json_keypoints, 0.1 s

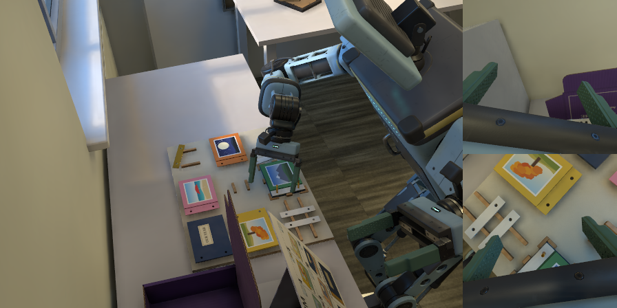R 430 -76 865, 31 43 -85, 82 -57 1, 109. L 430 464 1247, 99 7 -8, 3 -90 -44, 110. Base. Camera 693 872 1855, -12 -74 -66, -97 23 -8
{"right": {"points": [392.3, -127.8, 966.2, 376.9, -38.9, 864.1, 482.7, -112.9, 865.4]}, "left": {"points": [310.6, 455.5, 1257.0, 431.8, 405.9, 1218.6, 427.9, 522.8, 1275.4]}, "base": [0.0, 0.0, 0.000]}

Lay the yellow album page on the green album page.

{"right": {"points": [390.5, -107.8, 968.0, 393.3, -22.1, 862.1, 477.3, -120.1, 863.7]}, "left": {"points": [310.5, 455.7, 1257.4, 431.6, 405.9, 1218.8, 428.0, 522.9, 1275.4]}, "base": [0.0, -0.1, 0.000]}
